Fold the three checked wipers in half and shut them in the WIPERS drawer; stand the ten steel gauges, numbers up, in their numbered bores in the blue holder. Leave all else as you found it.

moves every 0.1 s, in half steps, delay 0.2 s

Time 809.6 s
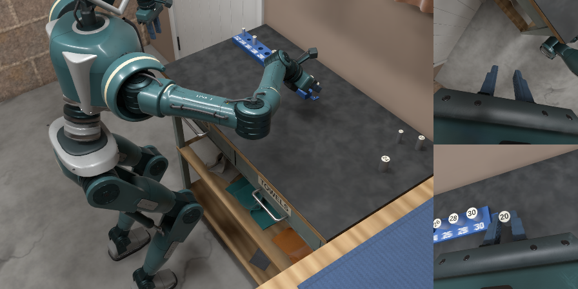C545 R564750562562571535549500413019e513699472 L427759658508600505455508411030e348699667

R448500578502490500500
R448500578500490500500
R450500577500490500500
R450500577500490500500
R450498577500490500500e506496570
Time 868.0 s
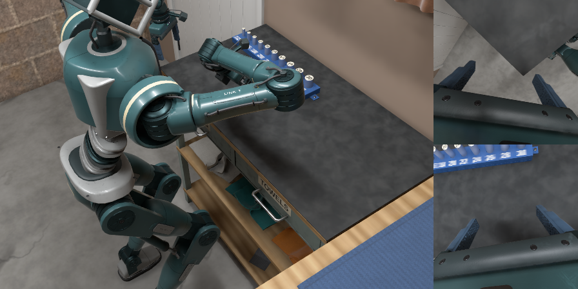C545 R509744560543582537565500424110e531689481 L441759633508600505456508411110e363699642

done
